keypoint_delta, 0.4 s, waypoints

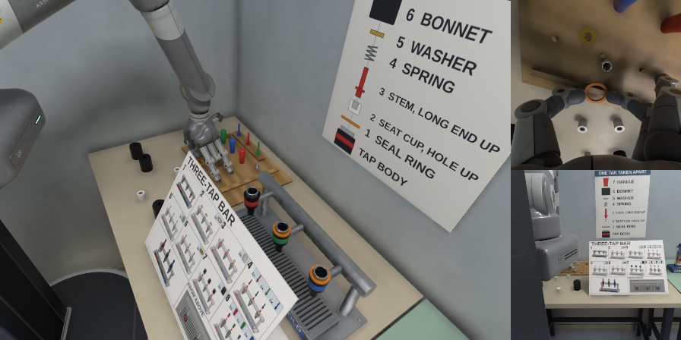R -146 681 840, 1 100 0, 76 0 -65, 33, tips 0 -29 158, 30 107 171, 0 27 160, -30 107 171. Camera 703, 4 65 76, 100 -6 0

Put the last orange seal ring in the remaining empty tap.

R504453491514499493488499508t500503499i500495502m500497499r500495502
